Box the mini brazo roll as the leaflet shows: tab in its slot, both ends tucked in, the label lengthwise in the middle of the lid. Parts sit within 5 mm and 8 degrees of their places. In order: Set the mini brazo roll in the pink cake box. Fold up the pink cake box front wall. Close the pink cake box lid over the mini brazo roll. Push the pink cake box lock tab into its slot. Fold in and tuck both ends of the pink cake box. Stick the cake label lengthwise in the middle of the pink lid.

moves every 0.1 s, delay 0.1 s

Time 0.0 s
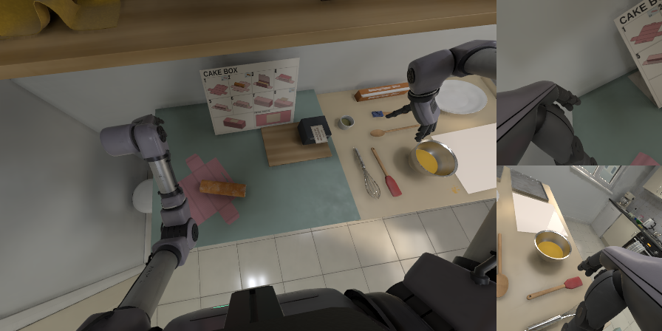C571 R644632335503600504581500441096t515488623i526605624m505606625r484606622l460602603e606542281 L416639329504600508533506406096t515512623i526395624m505394625r484394622l460398603e444640241 E491571

hold
L499500500
L497500500501499502500
L492500500503498504500
L488501499504498506500
L482500499505497509500
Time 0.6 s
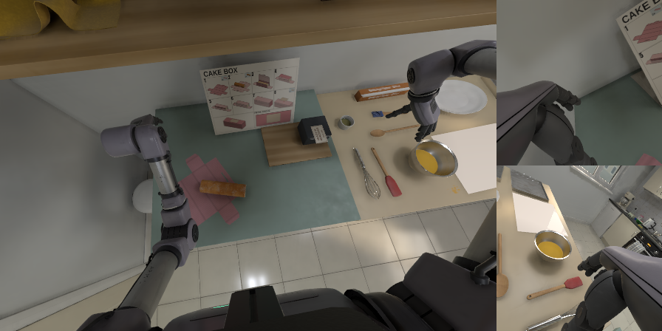C571 R644632335503600504581500441096t515488623i526605624m505606625r484606622l460602603e606542281 L414639329501599510534509406096t515512623i526395624m505394625r484394622l460398603e444640240 E491571

L479498500507495511500
L476495500509495514500
L473492498511495517500
L473488497512496519500
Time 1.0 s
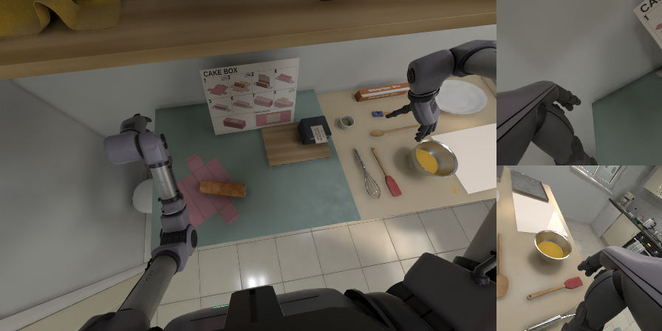C571 R644632335503600504581500441096t515488623i526605624m505606625r484606622l460602603e606542281 L404638330484597520537525411096t515512623i526395624m505394625r484394622l460398603e443643236 E491571

L473484496512497522500
L476479494512498525500
L482475493512501528500
L489472493512504530500
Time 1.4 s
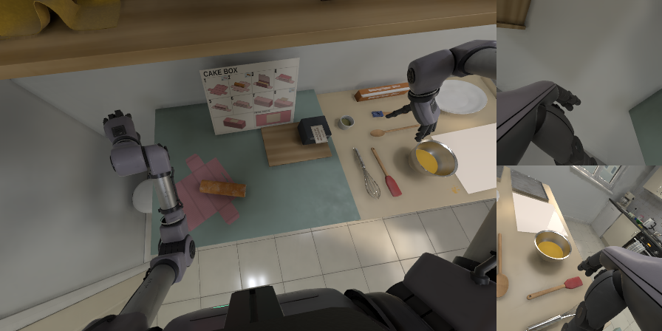C571 R644632335503600504581500441096t515488623i526605624m505606625r484606622l460602603e606542281 L391630329453581535528552419096t515512623i526395624m505394625r484394622l460398603e441646227 E491571

L498469498513506528500
L507466506516510523500
L517465513518515520500
L526470514516520518500
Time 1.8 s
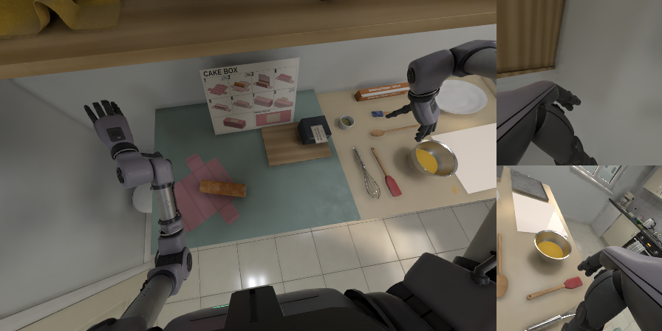C571 R645632335503600504581500441096t515488623i526605624m505606625r484606622l460602603e606542281 L389614329431547555495573432096t515512623i526395624m505394625r484394622l460398603e438648218 E491571

L535477513513524516500e481499491
L541485513511527512500e481497494
L546493512507531510500
L548502508502532509500
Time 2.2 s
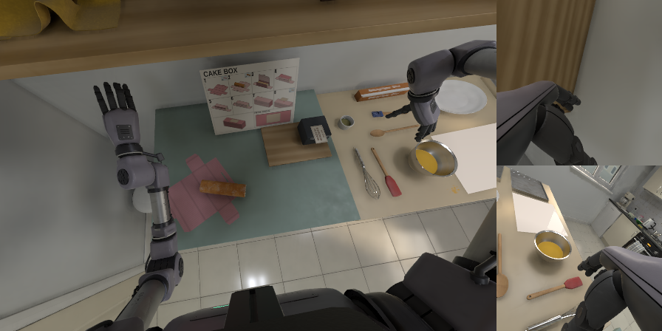C571 R644632335503600504581500441096t515488623i526605624m505606625r484606622l460602603e606542281 L404603336446518583458579456096t515512623i526394624m505394625r484394622l460398603e431648215 E491571

L546513502497532508500
L543523497492531507500
L539529492488529506500
L534535488485528505500
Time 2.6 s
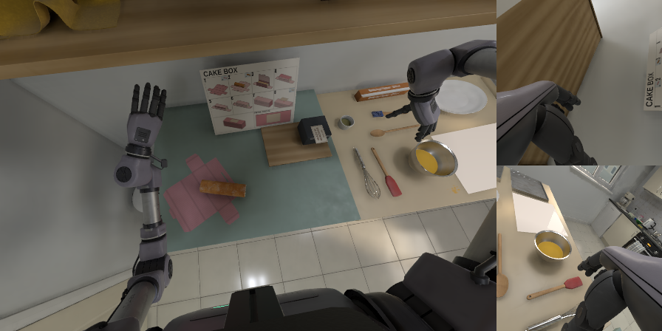C571 R644632335503600504581500441096t515488623i526605624m505606625r484606622l460602603e606542281 L427608337487516598433571479096t515512623i526394624m505394625r484394622l460398603e423647214 E491571

L527537485483525505500
L521538482482522505500
L516537480481519505500
L511533479482516504500
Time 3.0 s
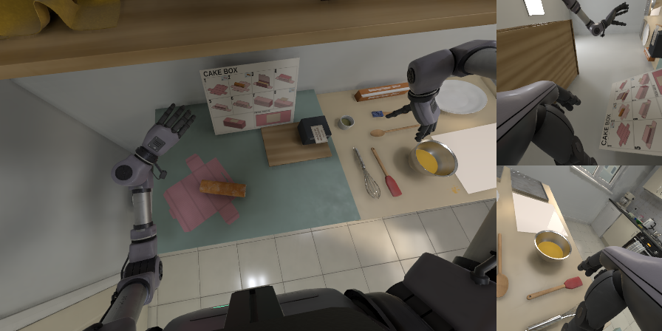C571 R644632335503600504581500441096t515488623i526605624m505606625r484606622l460602603e606542281 L441625330520539590421561491096t515512623i526395624m505394625r484394622l460398603e417645213 E491571

L506530480483513503500
L503525482485511503500
L501520485487509503500
L500515488490506502500
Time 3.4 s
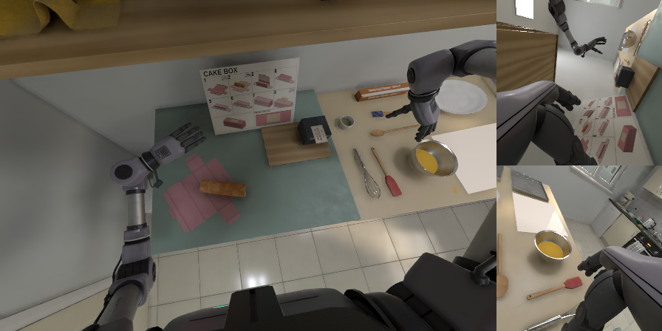C571 R644632335503600504581500441096t515488623i526605624m505606625r484606622l460602603e606542281 L445639321533561572416554493096t515512623i526395624m505394625r484394622l460398603e413643212 E491571

L500510492493504502500
L500505496496502501500
hold
hold
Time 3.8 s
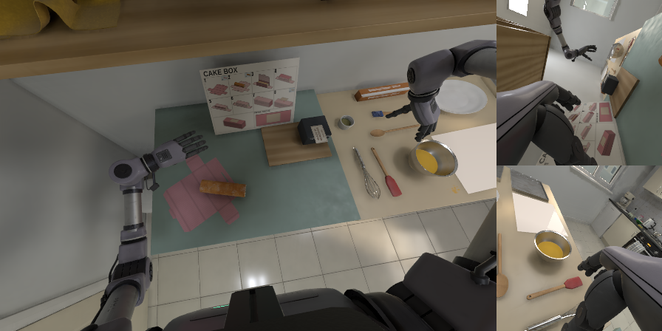C571 R644632335503600504581500441096t515488623i526605624m505606625r484606622l460602603e606542281 L445644316536569563414551493096t515512623i526395624m505394625r484394622l460398603e411642212 E491571

hold
R501500499501501500500
R502501496502504501500
R504502491505508503500
R506503486508513505500
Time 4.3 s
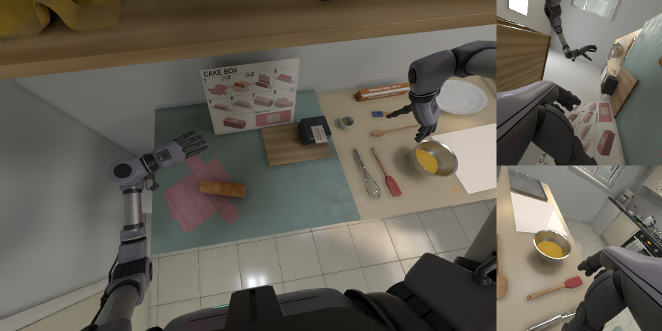C571 R645632335502600506579502439096t515488623i526605624m505606625r484606622l460602603e607542280 L445644316536569562414551493096t515512623i526395624m505394625r484394622l460398603e411642212 E491571

R506505481511519506500
R503508478513523508500
R497511476514527511500
R490513475514530513500
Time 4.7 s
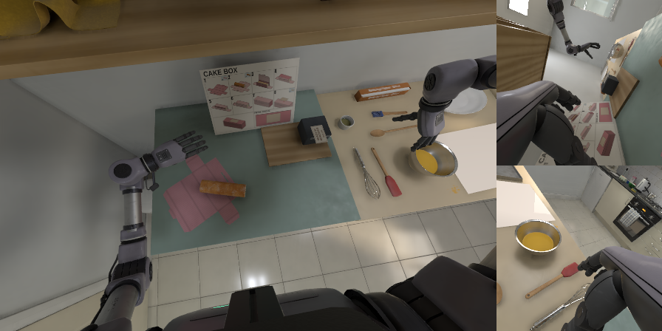C571 R647634328497597522559520422096t515488623i526605624m505606625r484606622l460602603e617541271 L445644316536569562414551493096t515512623i526395624m505394625r484394622l460398603e411642212 E491571

R481516476514533516500
R470516480513535519500
R458515484511536522500
R448511489509534525500
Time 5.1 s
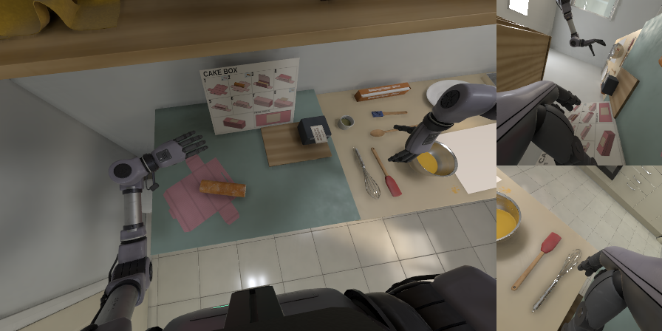C571 R638641319493589545508546412096t515488623i526605624m505606625r484606622l460602603e632546252 L445644316536569562414551493096t515512623i526395624m505394625r484394622l460398603e411642213 E491571

R439505494507533528500
R431498498504531530500
R428489502502526530500
R429481504500522529500e501549481
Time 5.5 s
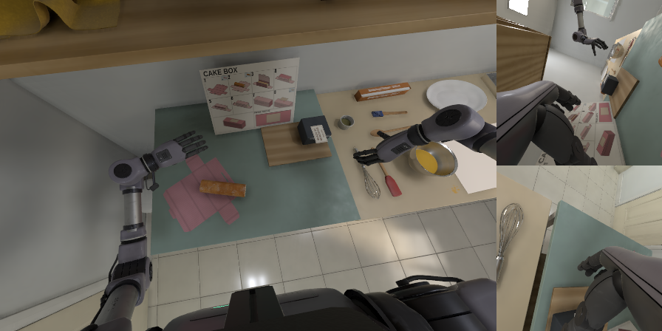C571 R611642317486579560446545428096t515488623i526605624m505606625r484606622l460602603e640564235 L445644316536570562414551493096t515512623i526395624m505394625r484394622l460398603e411642213 E491571

R432474504498518529500e497545488
R437470503498513527500e493545492
R445469502497510525500
R455470500497507521500
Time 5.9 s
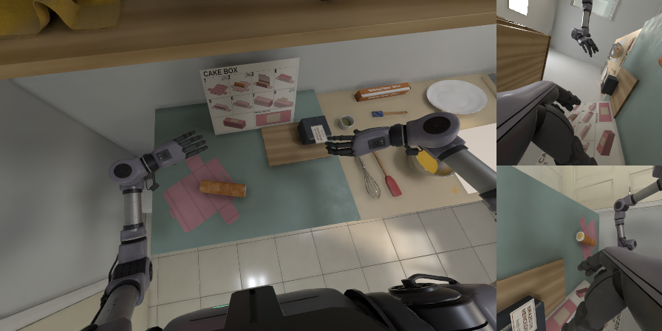C571 R580631319472571564416513448096t515488623i526605624m505606625r484606622l460602603e639584229 L445644316536570562414551492096t515512623i526395624m505394625r484394622l460398603e411642212 E491571

R465474499498504516500
R475480498498502512500
R485489499499501508500
R495496500
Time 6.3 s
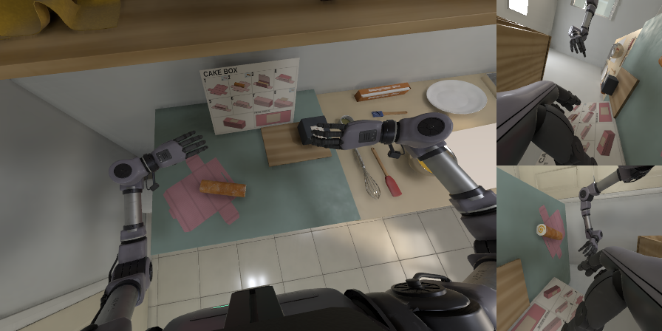C571 R564619318460566564411489455096t515488623i526605624m505606625r484606622l460602603e636596230 L445644316536569562414551493096t515512623i526395624m505394625r484394622l460398603e411642212 E491571

hold
R500500500
hold
hold
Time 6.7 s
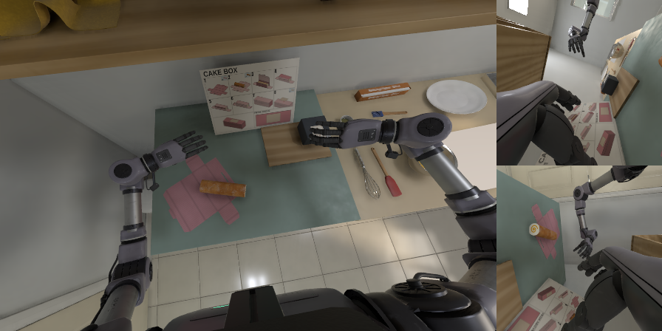C571 R562618318458564564412487455096t515488623i526605624m505606625r484606622l460602603e635597230 L445644316536569562414551493096t515512623i526395624m505394625r484394622l460398603e411642212 E491571

B498499506
B494496516
B489492528
B484488540
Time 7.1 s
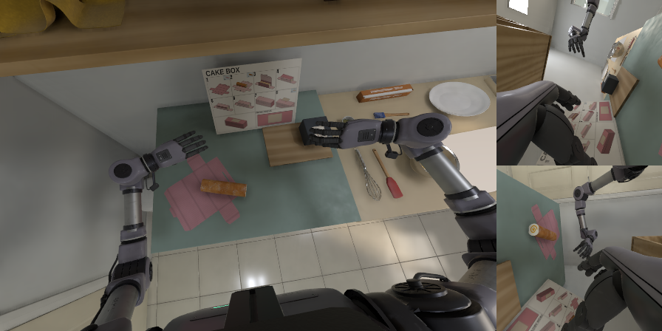C571 R562618318457564564412487454096t515488623i526605624m505606625r484606622l460602603e635597230 L444644316535569563414551492096t515512623i526395624m505394625r484394622l460398603e411642211 E491571

B480485550
B477483560
B475481567
B473479572
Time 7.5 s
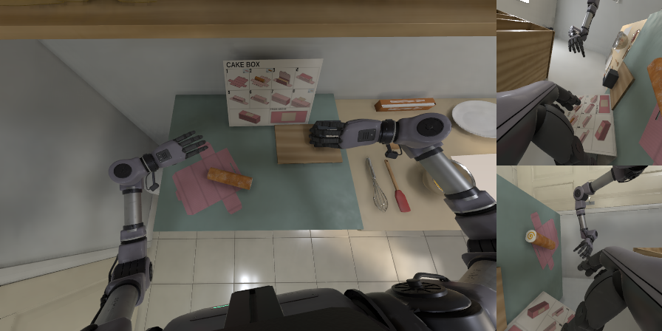C571 R563619321456564563413487452096t515488623i526605624m505606625r484606622l460602603e639598235 L446645316534569563415551490096t515512623i526395624m505394625r484394622l460398603e415643211 E491571

L501500500 B471478575
B471478576
B473479574
B474479571
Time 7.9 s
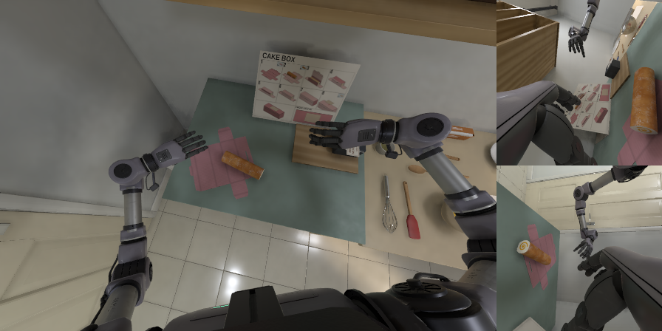C571 R567621320456564562413487452096t515488623i526605624m505606625r484606622l460602603e643600235 L449646314534569564415551489096t515512623i526395624m505394625r484394622l460398603e420644209 E491571

B475481566
B478483558
B481486549
B485489539
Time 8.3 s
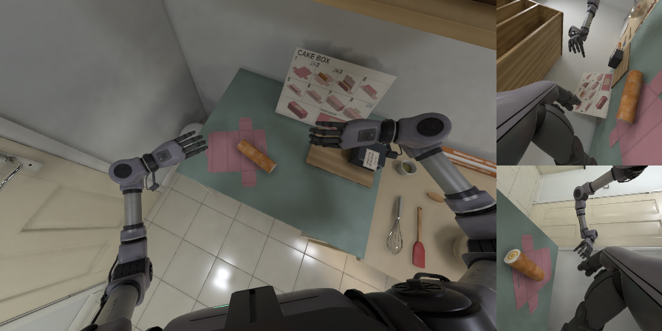C571 R563618318456564562413487452096t515488623i526605624m505606625r484606622l460602603e639597232 L445644311534569564415551490096t515512623i526395624m505394625r484394622l460398603e415642207 E491571

B489493528
B494496516
hold
hold
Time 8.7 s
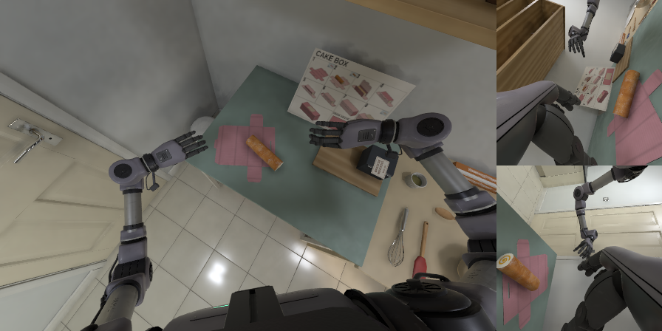C571 R565621317457564564412487454096t515488623i526605624m505606625r484606622l460602603e639600229 L448647314535569563414551492096t515512623i526395624m505394625r484394622l460398603e415645210 E491571

hold
hold
hold
hold
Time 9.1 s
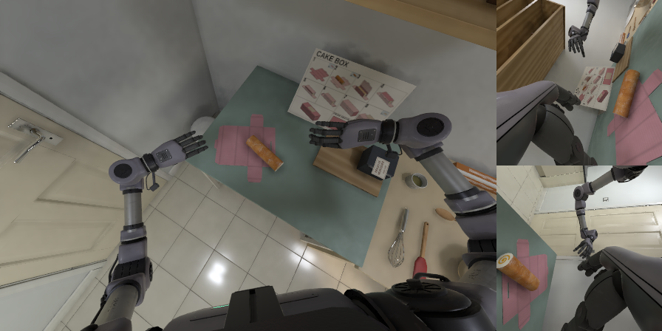C571 R566621317458564564412487455096t515488623i526605624m505606625r484606622l460602603e639600229 L448647314535569563414551492096t515512623i526395624m505394625r484394622l460398603e415645210 E491571

E503495
E515478
E529456
E536445
E529455
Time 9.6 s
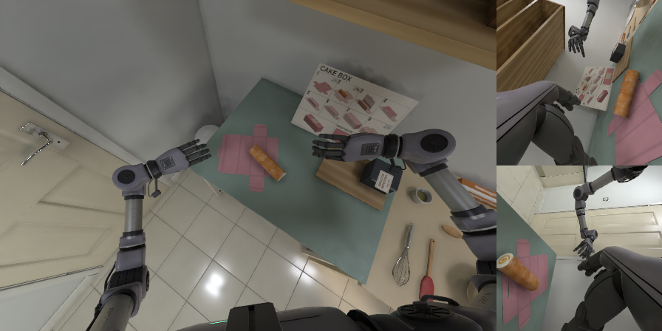C568 R570623318460564565410487458096t515488623i526605624m505606625r484606622l460602603e640602227 L452649320538569561414551495096t515512623i526395624m505394625r484394622l460398603e416647217 E494566

hold
hold
hold
hold
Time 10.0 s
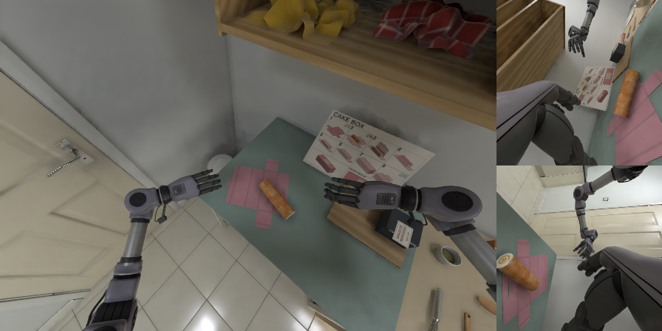C557 R575626304467564569406487468096t515488623i526605624m505606625r484606622l460602603e635605206 L459652319544569557414551505096t515512623i526395624m505394625r484394622l460398603e411650221 E500557

hold
hold
R496505501500499500500
R491513502500498499500r500499500l500499500
R483523502501496498500t500505501i500498501m500499500
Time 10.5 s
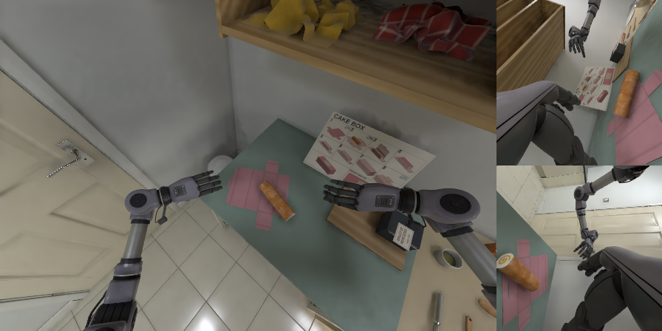C557 R574628304467564569406487468096t515488623i526605624m505606625r484606622l460602603e633608206 L459652319545569556414551505096t515512623i526395624m505394625r484394622l460398603e411650221 E500557

R478532503501495498500t500501500i500499500r500499500
R475536504501494498500t500505501i500496501m500496500r500499500l500500501
R473537505501493497500t500500501i500499500m500497500r500498500l501497502
R473538505501493497500
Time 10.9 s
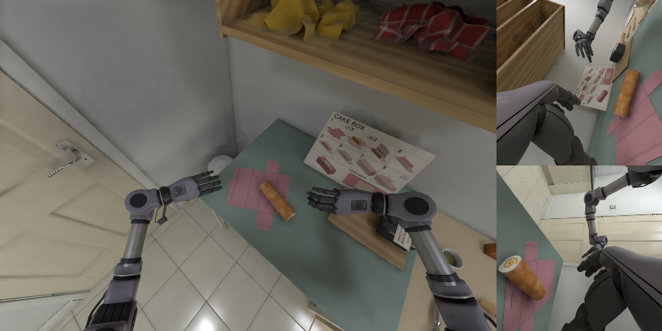C557 R564642305463564568409491460096t515492624i526602625m505603625r484604622l461601604e620628210 L459652319544570557414551505096t515512623i526395624m505394625r484394622l460398603e411650221 E500557

R473539504501494497500i500499500m500499500r500498500l500499501
R473537503501494497500
R474537504501493497500t500502501i500498500m500498500r500499500l500501499
R474536505501494497500t500504502i500497501m500499500r500498500l500499500
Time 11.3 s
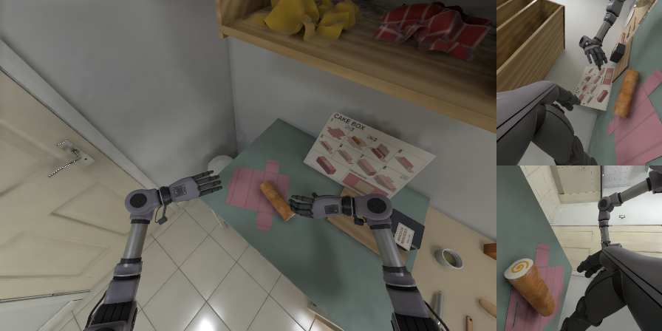C557 R552659307460564565413496450095t515491624i525601625m505602625r484602622l461599605e602643215 L459652319544570556414551505096t515512623i526395624m505394625r484394622l460398603e411650221 E500557

R476534504501494497500t500501500i500499500m500499500r500499500
R483525502501496498500t500501500i500499500m500499500r500499500
R490515502500498499500t500499500i500501500
R495507501500499499500t500499500i500501500
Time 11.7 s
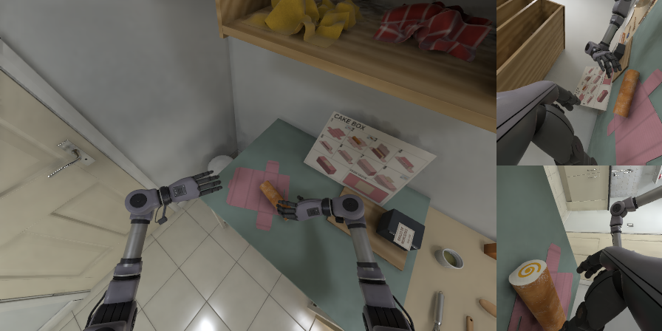C557 R543672309457564564417500444091t515494625i525599626m505601625r484601622l462595607e589650218 L459652319544570557414551505096t515512623i526395624m505394625r484394622l460398603e411650221 E500557

hold
hold
R501500500
hold
hold
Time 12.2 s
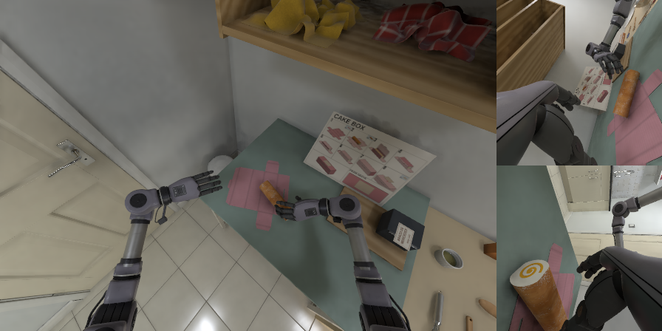C557 R542673309457564563418500443092t515493625i525600626m505600625r484601622l462595607e587651218 L459652319545569556414551505096t515512623i526395624m505394625r484394622l460398603e411650221 E500557

R498505503i500499500m500499500r500499500
R496511507t500505501i500497501m500498500r500498500l500502499
R491519512t500502500i500499500
R489526516t500503500i500498500r500497500l500501500
R488527517t500498499i500501499m500498500r500499500l500501500
